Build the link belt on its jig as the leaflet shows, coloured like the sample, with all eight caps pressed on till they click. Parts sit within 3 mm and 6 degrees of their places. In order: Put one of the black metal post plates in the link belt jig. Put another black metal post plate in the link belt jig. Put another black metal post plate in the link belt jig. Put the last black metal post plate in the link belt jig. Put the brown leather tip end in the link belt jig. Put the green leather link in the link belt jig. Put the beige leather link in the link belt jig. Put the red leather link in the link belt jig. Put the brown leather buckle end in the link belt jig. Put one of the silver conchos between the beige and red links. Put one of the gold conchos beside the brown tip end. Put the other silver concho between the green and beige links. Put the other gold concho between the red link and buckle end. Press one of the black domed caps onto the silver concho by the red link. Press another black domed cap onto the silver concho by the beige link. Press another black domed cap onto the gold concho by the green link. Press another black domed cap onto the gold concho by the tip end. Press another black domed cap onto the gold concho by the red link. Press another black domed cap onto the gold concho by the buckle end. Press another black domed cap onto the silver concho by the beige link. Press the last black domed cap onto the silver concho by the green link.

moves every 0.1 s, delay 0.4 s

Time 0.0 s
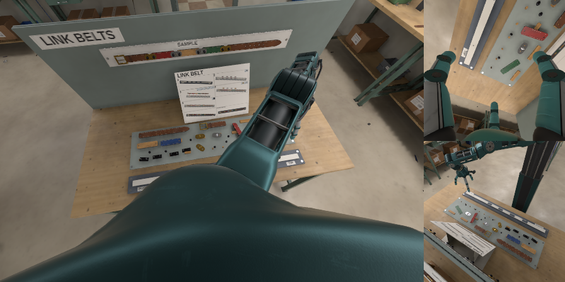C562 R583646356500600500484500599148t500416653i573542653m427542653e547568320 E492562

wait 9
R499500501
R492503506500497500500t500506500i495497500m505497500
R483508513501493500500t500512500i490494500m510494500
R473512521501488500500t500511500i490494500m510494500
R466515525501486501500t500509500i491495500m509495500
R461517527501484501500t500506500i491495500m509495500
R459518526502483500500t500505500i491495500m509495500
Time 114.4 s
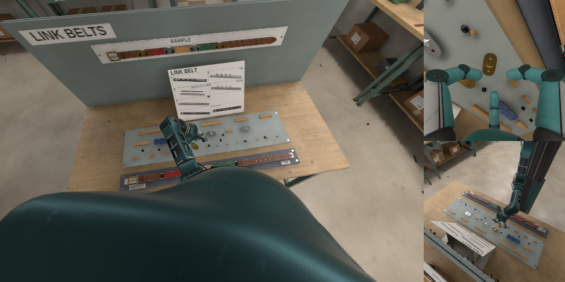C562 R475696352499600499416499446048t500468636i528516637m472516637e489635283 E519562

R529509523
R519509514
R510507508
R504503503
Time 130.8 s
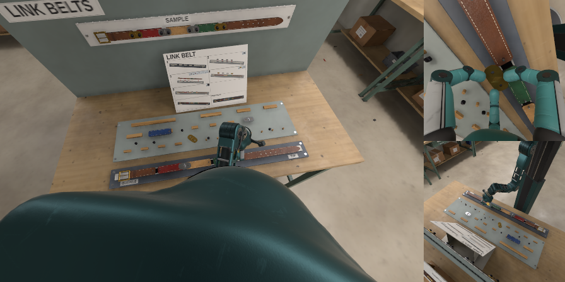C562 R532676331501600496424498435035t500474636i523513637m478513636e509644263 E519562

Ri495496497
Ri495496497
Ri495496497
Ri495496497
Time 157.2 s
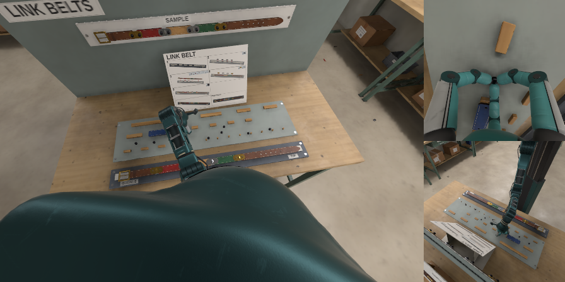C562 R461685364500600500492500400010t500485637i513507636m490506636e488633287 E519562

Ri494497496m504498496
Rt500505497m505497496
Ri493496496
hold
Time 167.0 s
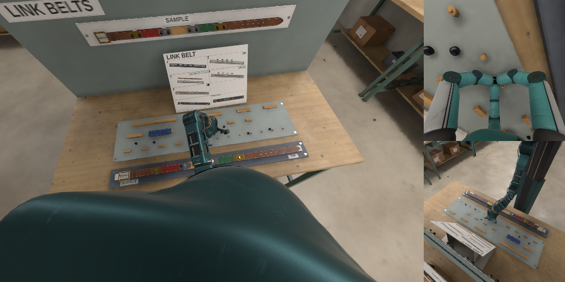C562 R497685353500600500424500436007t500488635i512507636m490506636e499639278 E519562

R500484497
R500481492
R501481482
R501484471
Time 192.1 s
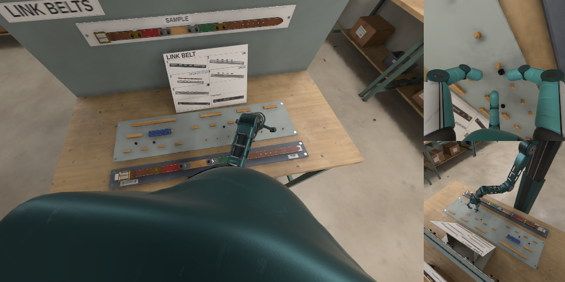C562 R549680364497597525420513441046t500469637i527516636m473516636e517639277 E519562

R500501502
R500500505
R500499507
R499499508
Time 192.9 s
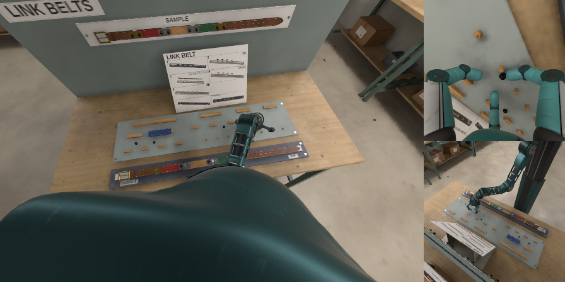C562 R549683366497597526420513441046t500469637i527516636m473516636e517639278 E519562

R499500504
hold
hold
hold
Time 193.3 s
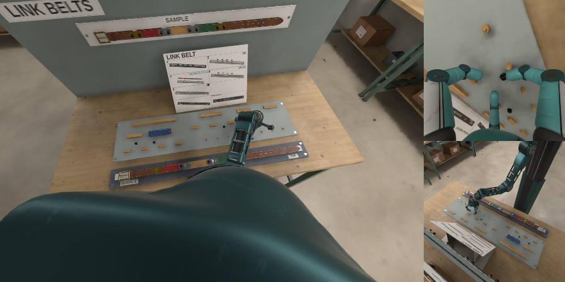C562 R548683369497597526420513441046t500469637i527516636m473516636e517637281 E519562

hold
hold
R500499499
R500498498
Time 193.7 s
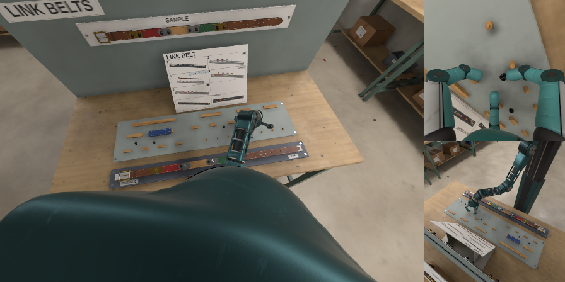C562 R548683370497597526420513441046t500469637i527516636m473516636e517637282 E519562

R501495498
R501492499
R500490500
R500489500
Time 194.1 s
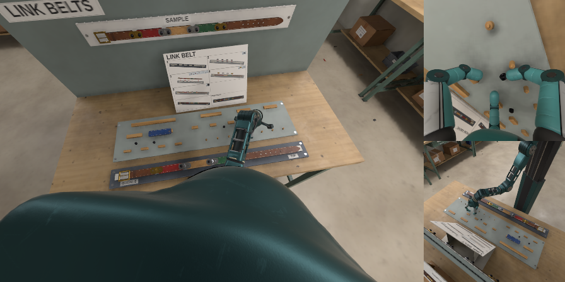C562 R548683370497597526420513441046t500469637i527516636m473516636e517637282 E519562

R500486498498502499500
R501484495496503498500
R501487494492503496500
R501492493489503494500
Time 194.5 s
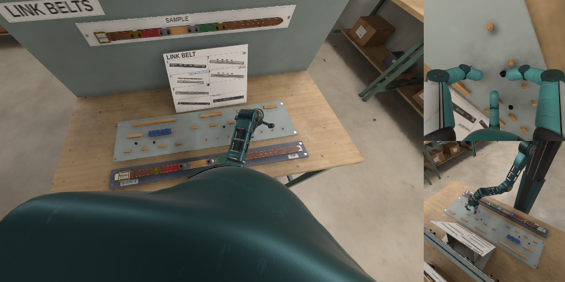C562 R548680369497597526420513441046t500469637i527516636m473516636e517637282 E519562

R501496494487504492500
R501500495487503492500
R501502495487503491500
R501503494487503491500
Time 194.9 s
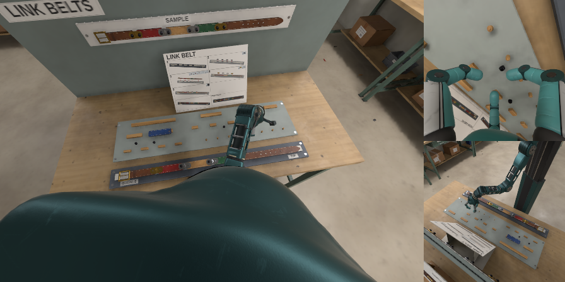C562 R549674368501598521419512443046t500469637i527516636m473516636e517636284 E519562

R501503494488503492500
R501504494491503494500
R501505495495503496500
R501505496497502497500
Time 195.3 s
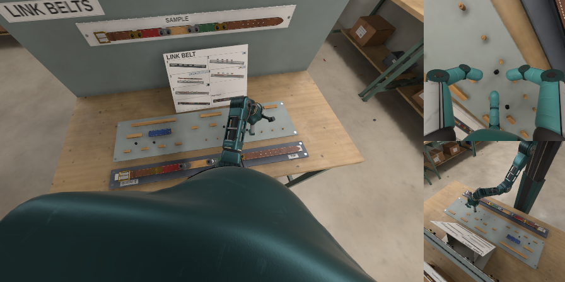C562 R550674365513599503418512445046t500469637i527516636m473516636e515633290 E519562

R501503497
R501501499500501500500
hold
R500500500
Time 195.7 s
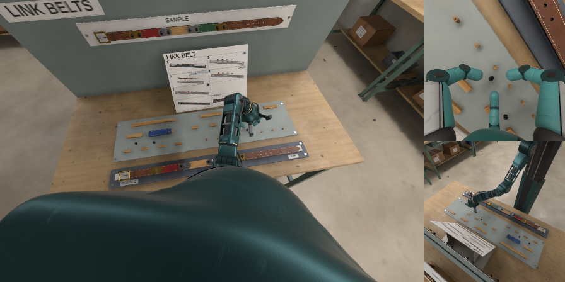C562 R550675362522597489416513447046t500469637i527516636m473516636e514631294 E519562

hold
hold
R502505498
R504510497
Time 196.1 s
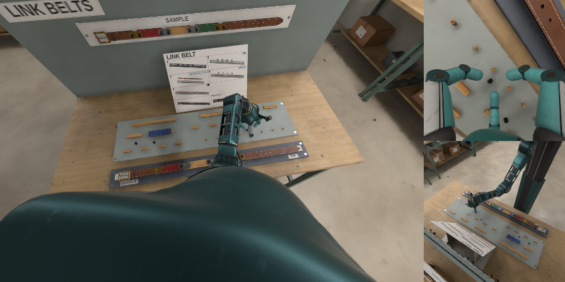C562 R551676361522597488416513448046t500469637i527516636m473516636e514631294 E519562

R503512498
R501509500
R500505500
R500503500
R501502500
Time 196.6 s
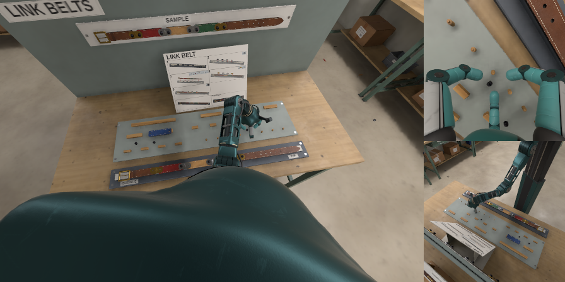C562 R552679361522597488416513448046t500469637i527516636m473516636e514631294 E519562

R502501500
R504500501
R505499501
R505499501
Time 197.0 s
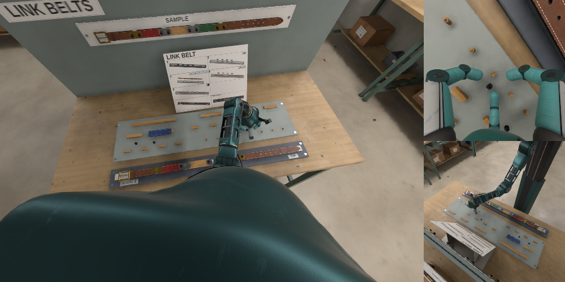C562 R552681361522597488416513448046t500469637i527516636m473516636e514631293 E519562

R505500501
R504500501
R503500500
hold
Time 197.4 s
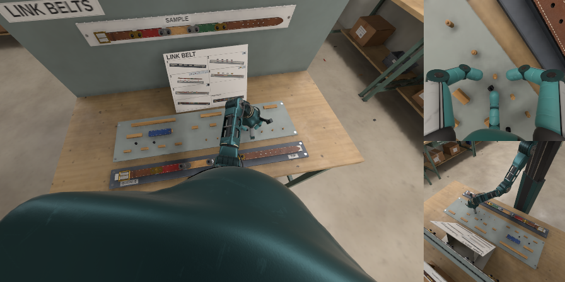C562 R553681361522597488416513448046t500469637i527516636m473516636e515631294 E519562

R501500500
hold
hold
R499499500
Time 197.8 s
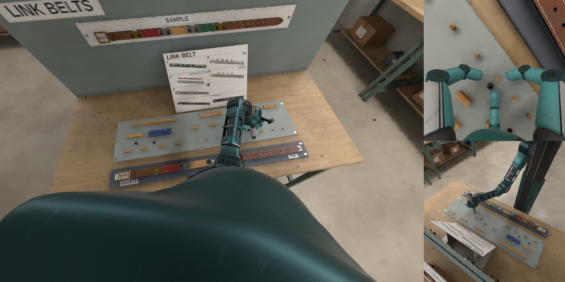C562 R555681361522597488416513448046t500469637i527516636m473516636e515631294 E519562

R498497500
R498495500
R499493499
R500490500
R500488500500501500500t500501500i498499500m502499500
R499488502502508501500t500507500i493496500m507496500
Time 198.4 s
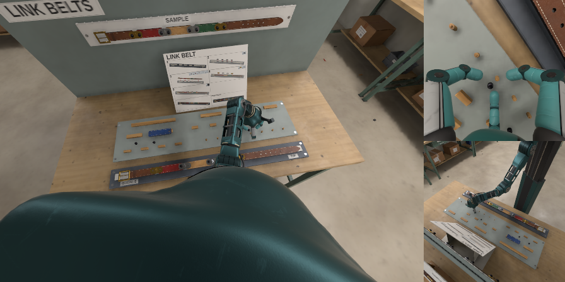C562 R555680361522597488416513448046t500469637i527516636m473516636e515631294 E519562

R498489504505516502500t500510500i490494500m510494500
R497493506509525507500t500512500i490494500m510494500
R496498507512530511500t500500499i499499499m501500499
R497504506511530511500t500502498i496498497m503498497
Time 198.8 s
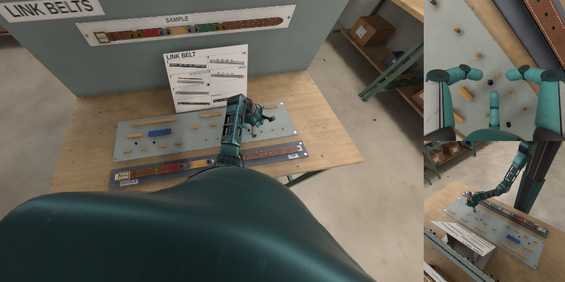C562 R554676361522597488415513449044t500469637i526515636m474515636e515630294 E519562

R498508505507526509500t500501500i497498500m503498500
R498509504504518506500i497498501m503498501
R498506503502511503500t500504501i498499502m502499502
R498504501t500501499i498499499m501499499
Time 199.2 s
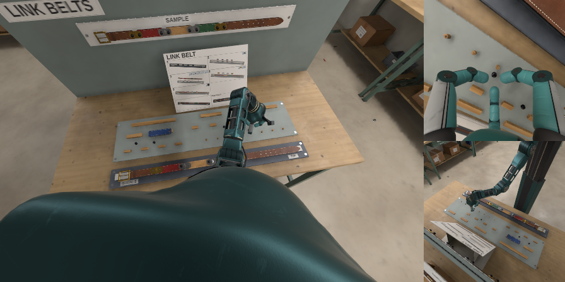C562 R553674364508600496402507484026t500478636i518510636m482510636e517627299 E519562

R499501501500502500500t500504497i494497496m506497496
Rt500500499i499499500m501499500
R500500500t500503499i496498498m504498498
Rt500500502i502501502m498501502
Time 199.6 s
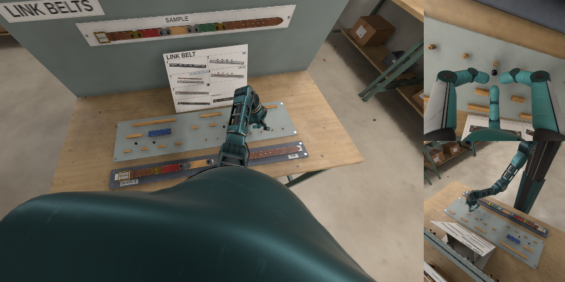C562 R551677365500600500400500508018t500482637i515509637m485509636e519624302 E519562

Rt500501501i499499500m501499500
Rt500499501i503502502m497501502
hold
R500501500
R500506500
R500512500
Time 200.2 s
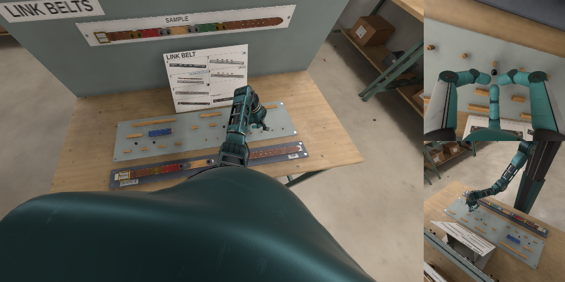C562 R551677366500600500400500509014t500484636i513507636m487507635e519624303 E519562

R500514500
R500514500t500502500i498499500m501499500
R500511500t500502499i497498498m503499498
R500507500t500502500i499499500m501499500
R500503500t500502499i497498498m503498498
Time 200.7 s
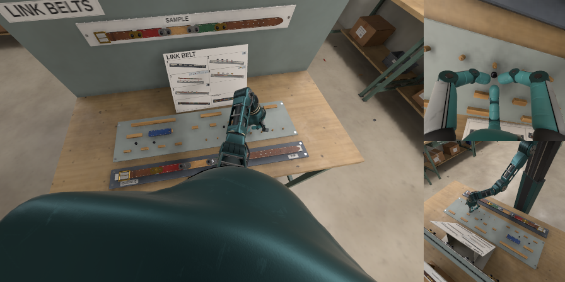C562 R551681366500600500400500509016t500483636i514508636m486508636e519624303 E519562

Rt500500501i500500501m500500501
Rt500501500i497498499m503499499
Rt500501501i499499501m501500501
Rt500504501i497498501m503498501
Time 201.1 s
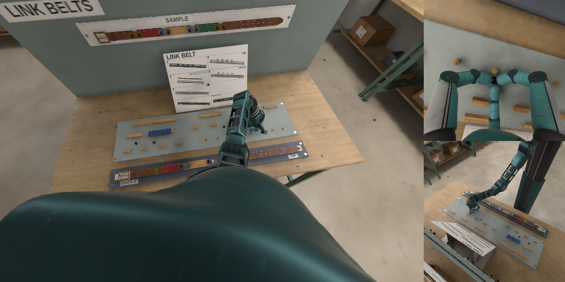C562 R551685366500600500400500509012t500485636i512507636m488507635e519624303 E519562

Rt500500501i501500501m499500501
Rt500502498i497498497m503498497
Ri496498496
Rt500504498i495497497m505497497
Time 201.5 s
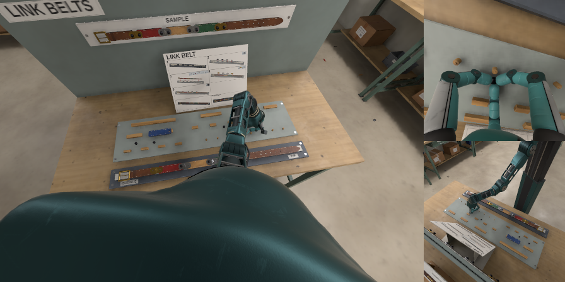C562 R551685366500600500400500509009t500486636i511506636m489506636e519624303 E519562

hold
hold
R500498500t500504498i494497497m506497497
R500494500t500504497i494497496m506497496
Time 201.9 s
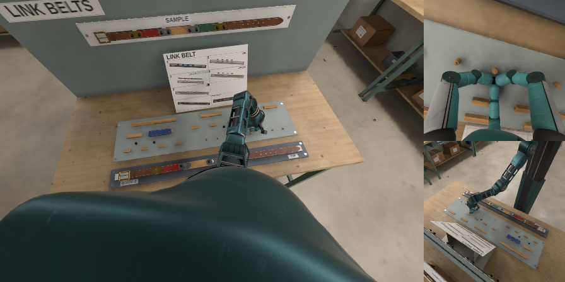C562 R551685366500600500400500509008t500487636i510506635m489506635e519624303 E519562

R500490500
R499487500t500505497i493496495m507496495
R496482501500502500500m508496494
R490478503501505500500t500505496
R478480510504512500500
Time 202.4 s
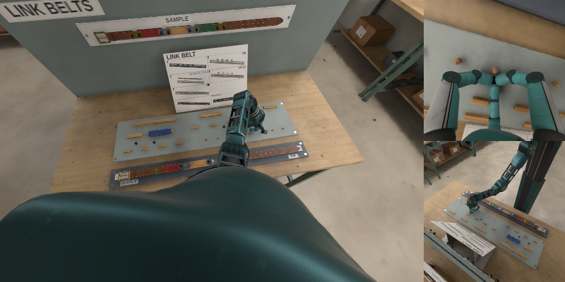C562 R551684365500600500400500509007t500487636i510506636m490506636e519624302 E519562

R467486517507519499500
R461492526511522499500
R459496533514523500500
R459498536515522503500
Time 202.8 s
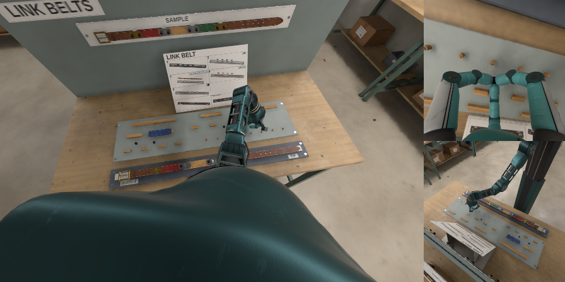C562 R549677366500600501401500512007t500487636i510506636m490506636e518623303 E519562

R459497535515522505500
R457497532513522507500t500506496i491496494m509495493
R453497527511522509500t500507496i490495493m510495492
R450497519508522511500t500507495i489495492m511494491
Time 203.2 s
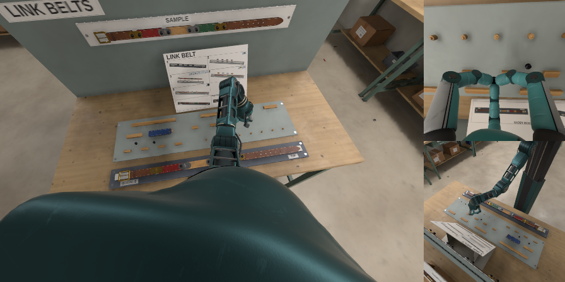C562 R535673376503599515408497540007t500487636i510506636m490506636e512619309 E519562

R447498511504522512500m511494491
R446498504501522512500m511494491
R446498499500522513500i489495492m511494491
R446499495499522513500
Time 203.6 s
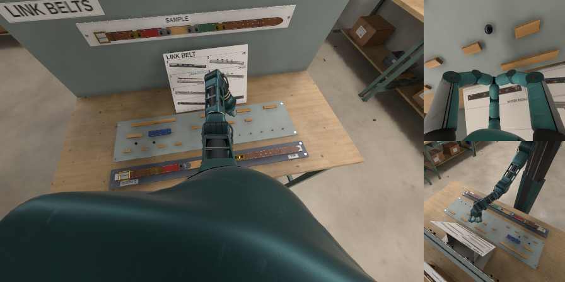C562 R516671389502595532426480564007t500487636i510506636m490506636e504610316 E519562

R446499493499522513500
R446499491498522513500
R447500489497522513500
R448500487497522513500
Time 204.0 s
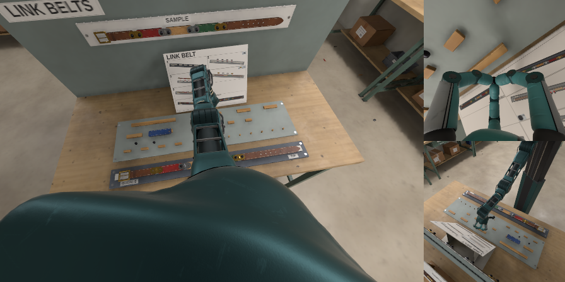C562 R494671392498593536454467582007t500487636i510506636m490506636e497602321 E519562

R448500485497522513500
R449501482496521513500
R450501480496521513500
R453502474494522512500
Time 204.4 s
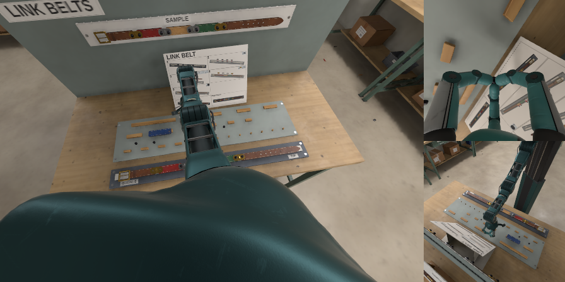C562 R471671388492594535488465593007t500487636i510506636m490506636e489599321 E519562

R458503467493522510500
R468503459491520508500
R477503453490518506500
R487501449489517503500
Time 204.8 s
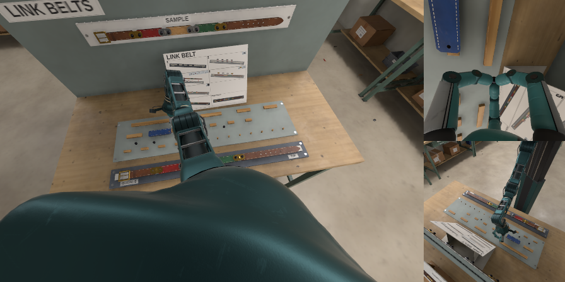C562 R450671381487594533523471593007t500487636i510506636m490506636e483605316 E519562

R494501447489516501500
R501502446490515500500
R505502445490514499500
R509501446490514497500
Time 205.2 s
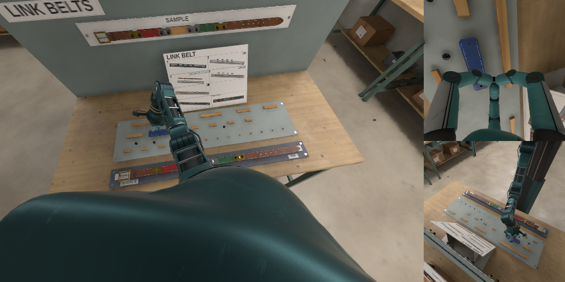C562 R436672364485595526551486585007t500487636i510506636m490506636e481618304 E519562

R511501447491514496500
R513502447491515496500
R513502448492515496500
R511502455494514496500t500507496i489495492m512494490
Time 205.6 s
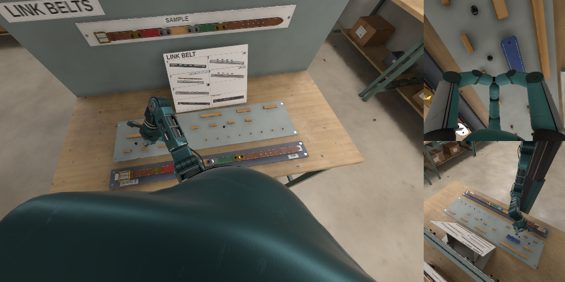C562 R436672342489598515569497572007t500487636i510506636m490506636e485630289 E519562

R507503464495513497500i489495492m512494490
R503503476497510498500t500506497i491496494m510495492
R500502486498507499500t500505498i492497495m509496493
R499501494499504500500i492497495m509496493
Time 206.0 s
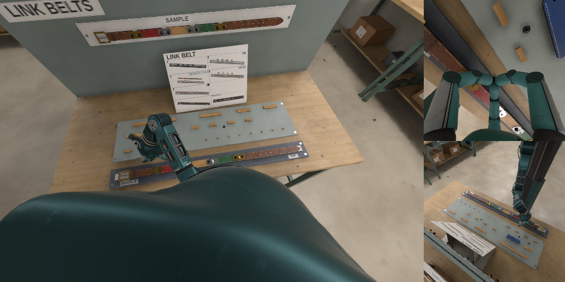C562 R441673319496600504582500557007t500487636i510506636m490506636e490639275 E519562

Rt500505497i492497495m509496493
Ri492497495m509496493
R500500500500500500500i492497495m509496493
Ri492497495m509496493
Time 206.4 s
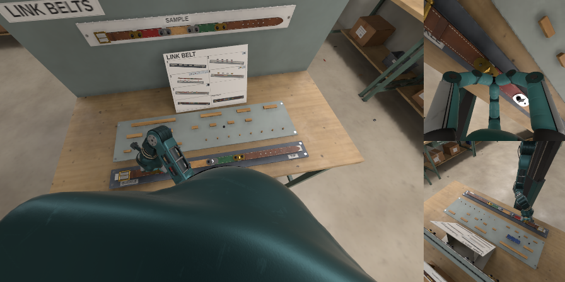C562 R443674308500600500590500544007t500487637i510506636m490506636e494642266 E519562

Ri492497495m509496493
Ri492497495m509496493
Ri492497495m509496493
Ri492497495m509496493
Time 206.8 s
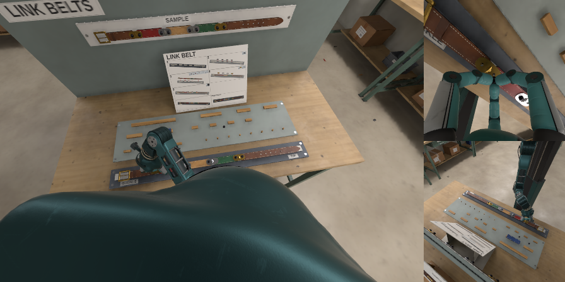C562 R443674308500600500591500542007t500487637i510506637m490506636e494642266 E519562

Ri492497495m509496493
R500501500i492497495m509496493
R500505499i492497495m509496493
R500509499i492497494m509496493
R500509499i492497494m509496493
R500506500i492497495m509496493
R500505500i492497495m509496493
R500505500i492498495m509496493
